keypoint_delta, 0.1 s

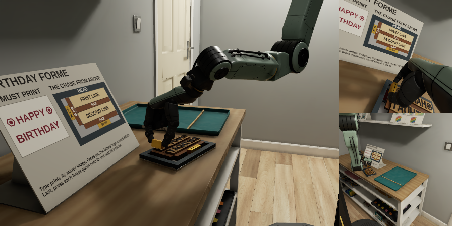R -32 285 829, -16 98 -14, -79 -4 62, 18, tips 19 31 148, 20 81 150, 8 54 76, -13 52 67. Base. Camera 349, 0 24 97, 100 0 0

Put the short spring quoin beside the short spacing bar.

R502501492487498506510500486t501510498i501490498m500499500r500500500 B500500500
